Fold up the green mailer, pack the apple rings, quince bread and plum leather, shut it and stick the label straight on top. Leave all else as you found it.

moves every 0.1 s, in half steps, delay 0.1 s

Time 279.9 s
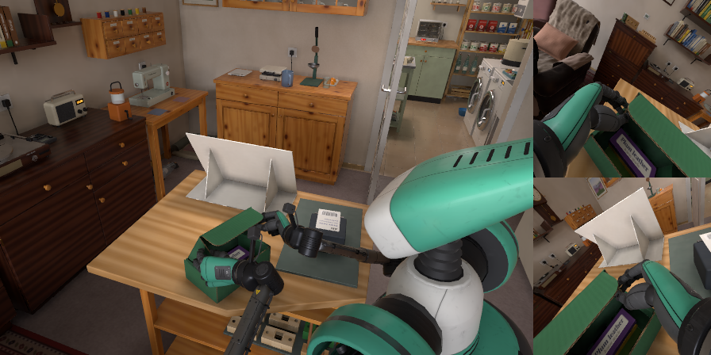C529 R496662464412542524526498597004t518543623i524564628m508561629r490543556l478542551e604681450 L467662430473542587596501529006t518457624i525433628m507438628r490457556l478458550e479667319

R504552490496482496500 L516554501
R503540491496484496500 L511542500
R500530492 L510532501
R496520493497490497500e509494511 Li496522493m499513494
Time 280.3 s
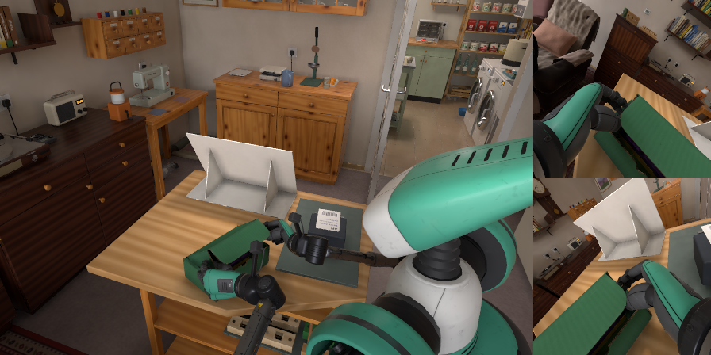C529 R499670464411543518520499598004t517542624i524562627m507559628r490543556l478542551e612682449 L469670428475542587596501527005t518458624i525436628m507441627r490457556l478458550e481669314

Le493492499
hold
hold
R494514495494488497500 L506514508
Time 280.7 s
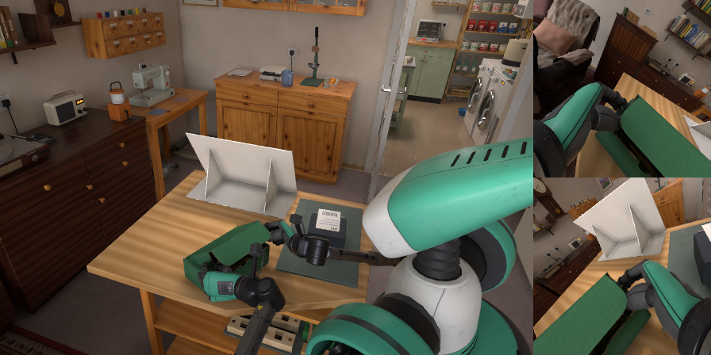C529 R499670464411542518519498598004t517541624i524562627m507559628r490543556l478542551e614681450 L469671427475542587596500527004t518458624i526436628m507442626r490457556l478458550e481668314

R496518496494484497500 L503518506
R499520499497482497500 L503520503
R499520499497484497500t502522490i498482494m498484492 L503520503
Lt502477489i495519493
